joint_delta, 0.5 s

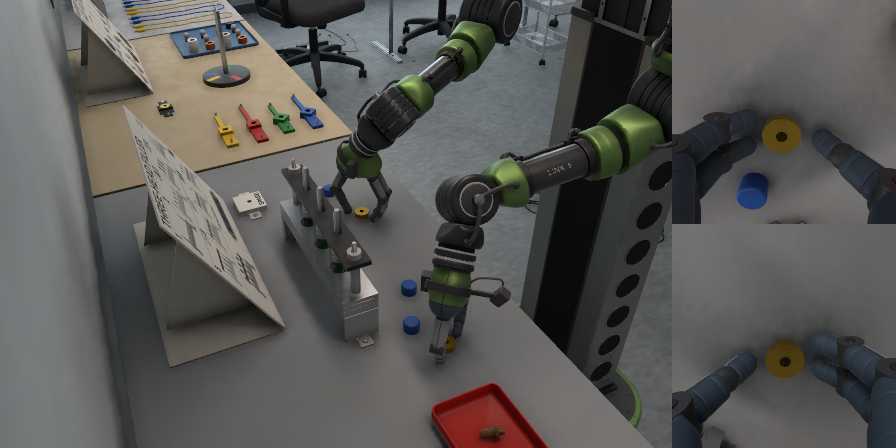R joints -26 -14 96 -39 -72 -99, 381 -144 818, -2 1 -100, -70 72 2, 42, tips 0 -30 146, 12 29 147, -12 29 146. L joints -5 -13 95 -33 -59 -119, 417 239 818, -2 -2 -100, 72 69 -2, 42, tips 0 30 145, 12 -29 146, -12 -29 146. Torso joints 759. Base. Camera 812 802 1549, -30 -75 -59, -92 40 -5

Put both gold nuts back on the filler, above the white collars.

R500501500500499499489t500506500i500495500m500495500 L501499500500504499491t500496500i500505500m500504500 B500500500
